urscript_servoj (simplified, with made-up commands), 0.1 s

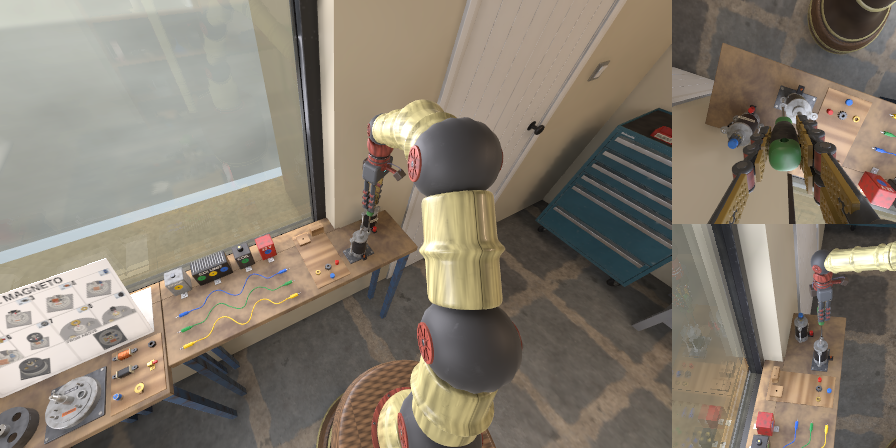R joints 10 21 21 78 0 60 -45, 663 -114 291, -1 0 -100, -57 82 0, 31. Torso joints 284. Camera 52 172 952, 63 -16 -76, -24 -97 0
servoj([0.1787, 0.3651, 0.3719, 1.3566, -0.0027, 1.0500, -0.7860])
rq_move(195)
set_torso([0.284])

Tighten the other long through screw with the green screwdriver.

servoj([0.1772, 0.3640, 0.3801, 1.3631, -0.0019, 1.0336, -0.2614])
rq_move(220)
